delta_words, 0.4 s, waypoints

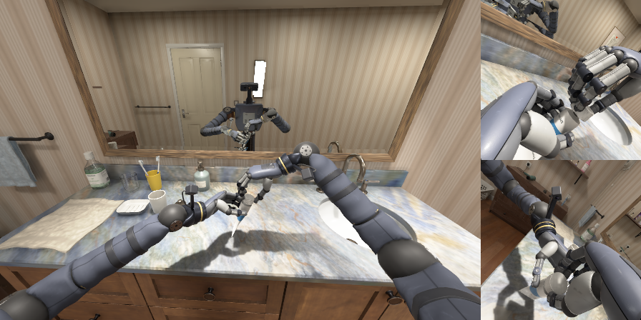R 30 326 428, -34 94 -2, -94 -34 5, 28, tips 16 24 125, 21 68 125, 4 67 125, -12 62 122, -28 64 109. L 11 370 429, 94 34 -5, -8 8 -99, 28, tips 16 -25 124, 22 -67 125, 4 -68 125, -12 -69 122, -28 -65 110. Camera 1432, 0 41 91, 100 0 0

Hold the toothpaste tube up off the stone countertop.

R left 2 down 4 tipnear 4 cw 12 close 15t500513497i499491498m499497499l500501500 L right 0 close 15t502469489i498522493m500508497r500505499l500500500
